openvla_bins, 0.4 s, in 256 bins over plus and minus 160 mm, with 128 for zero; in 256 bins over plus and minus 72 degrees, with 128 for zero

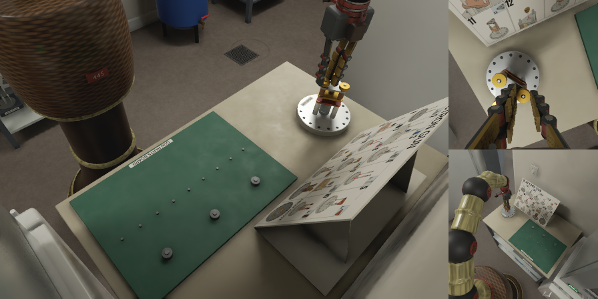R 256 -182 813, -3 62 78, -93 27 -25, 23. Base. Camera 666, 2 -63 -78

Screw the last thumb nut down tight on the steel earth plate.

128 128 128 125 182 194 37 128 128 128
